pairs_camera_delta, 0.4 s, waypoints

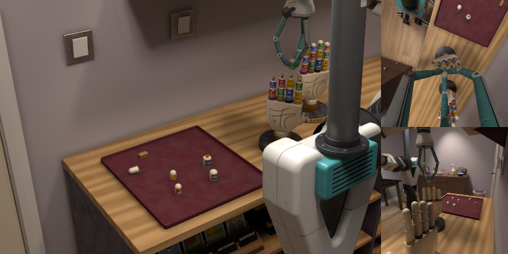R 297 -187 1508, -1 86 50, -42 -46 78, 13, tips 0 -12 198, 11 8 199, -11 7 199. Base. Camera 873, -1 -87 -49

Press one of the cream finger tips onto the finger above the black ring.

position x=+0 y=+18 z=+8 rotation rx=-0.4 ry=+1.4 rz=+1.1 grip=-13 thumb thumb_x=-1 thumb_y=+11 thumb_z=-3 index index_x=-17 index_y=-9 index_z=-7 middle middle_x=+15 middle_y=-8 middle_z=-6 | base forward=+0 left=+0 turn_left=+0.0
